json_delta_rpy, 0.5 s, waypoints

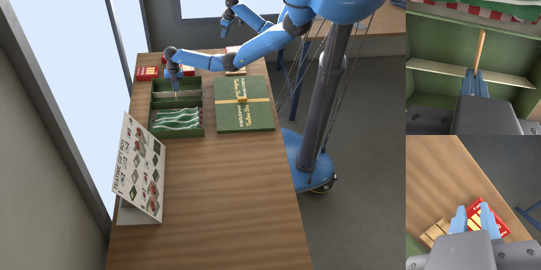R 495 -304 142, 20 -5 -98, -20 -98 0, 24. L 657 165 83, -1 1 -100, 96 29 -1, 2. Base. Camera 71 1575 1397, 20 -63 -75, -97 -26 -4

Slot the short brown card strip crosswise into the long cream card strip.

{"right": {"position": {"x": 0.0, "y": -0.3, "z": -0.1}, "rotation": {"roll": 0.0, "pitch": -0.1, "yaw": 0.1}}, "left": {"position": {"x": -0.3, "y": 1.1, "z": -8.2}, "rotation": {"roll": -0.5, "pitch": 0.1, "yaw": 0.0}, "grip": 0.00}}
